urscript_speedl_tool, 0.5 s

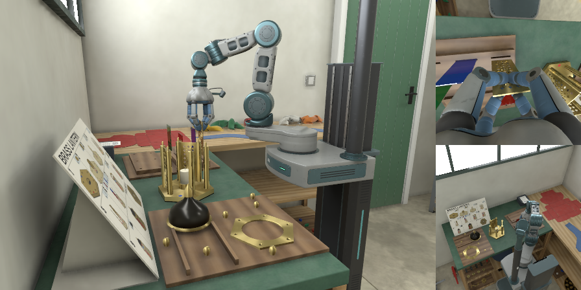R -72 224 1230, 0 98 -18, -44 -16 -88, 2, tips 0 -11 155, 11 0 156, 0 10 157, -11 0 156. Base. Camera 394, 0 24 97, 100 1 0

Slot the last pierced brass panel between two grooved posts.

speedl(in_tool([0.048, 0.150, -0.089, 0.05, -0.08, 0.49]), a=5)
rq_move(255)
set_thumb([0.000, 0.000, 0.000])
set_index([0.000, 0.000, 0.000])
set_middle([0.000, 0.000, 0.000])
set_ring([0.000, 0.000, 0.000])
set_base([0.000, 0.000, 0.000])
